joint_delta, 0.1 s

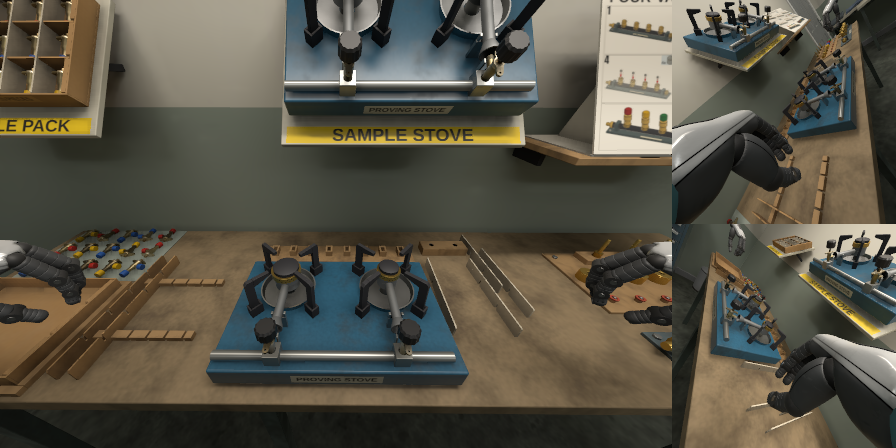R joints 109 106 -77 118 127 -63 -39, 408 -385 181, 17 19 -97, 65 72 26, 22, tips 15 28 124, 21 65 125, 4 66 126. L joints 106 106 -75 117 128 -63 -39, 409 386 182, 17 -18 -97, -65 72 -25, 22, tips 15 -28 125, 21 -65 126, 4 -65 126. Torso joints 186. Base. Head 0 33. Camera 212 0 438, 84 0 -54, 0 -100 0

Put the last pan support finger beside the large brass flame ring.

done
